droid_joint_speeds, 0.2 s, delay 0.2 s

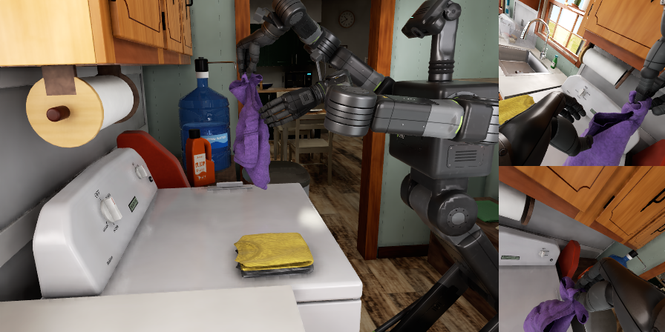R joints 129 8 -96 68 74 -109 88, 545 -86 1324, 15 -14 -98, 73 -65 21, 0, tips 15 39 124, 22 52 126, 3 50 125, -12 47 121, -27 49 110. L joints 97 11 -81 116 30 -115 166, 486 -36 1219, 77 -47 -44, -53 -85 0, 38, tips 15 -20 124, 21 -73 125, 4 -74 126, -12 -74 122, -28 -76 109. Torso joints 332. Base. Camera 593 1048 1353, -4 -96 -26, -100 5 -2

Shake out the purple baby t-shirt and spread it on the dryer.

[0.00, 0.00, 0.00, 0.00, 0.00, 0.00, 0.00, 1.00, 0.000, 0.000, 0.000, 0.000, 0.000, 0.000, 0.000, 0.000, 0.000, 0.000, 0.000, 0.000, 0.000, 0.000, 0.000, -0.06, 0.04, -0.06, -0.09, -0.08, 0.14, -0.03, 0.60, 0.000, 0.000, 0.000, 0.000, 0.000, 0.000, 0.000, 0.000, 0.000, 0.000, 0.000, 0.000, 0.000, 0.000, 0.000, 0.000, 0.000, 0.000, 0.00]
